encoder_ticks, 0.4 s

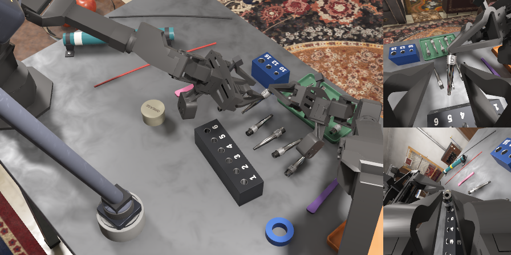R joints 27 19 109 92 66 106, 388 -97 162, -11 97 -22, 62 -11 -77, 13. L joints 70 26 79 133 -39 68, 358 -64 162, 65 -43 -62, -51 -86 5, 42. Camera -340 -557 1109, 44 44 -78, 67 -74 -3
2351,2267,3286,3099,2801,3257,13,2842,2349,2948,3559,1599,2823,42

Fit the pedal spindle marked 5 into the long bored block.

2406,2229,3302,3048,2759,3206,9,2854,2171,3159,3518,1620,2879,41
